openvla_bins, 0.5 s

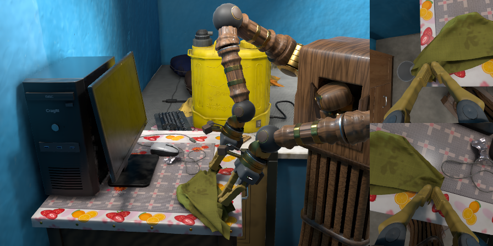R 96 137 1247, -40 83 38, 9 -38 92, 1. L 109 208 1042, -52 80 29, -5 -37 93, 1. Camera 645, -4 -93 -37

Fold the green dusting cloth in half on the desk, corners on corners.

140 86 130 127 130 122 0 133 90 128 128 132 128 0
